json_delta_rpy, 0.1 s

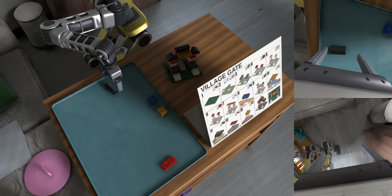R 281 -371 887, 0 0 -100, 0 -100 0, 110. L 218 458 860, 0 0 -100, 0 100 0, 94. Base. Camera 404 1065 1735, -25 -44 -86, -83 56 -4

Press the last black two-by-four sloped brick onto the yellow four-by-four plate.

{"left": {"position": {"x": 6.1, "y": -4.8, "z": -4.3}, "rotation": {"roll": 0.6, "pitch": 0.1, "yaw": 2.7}}}
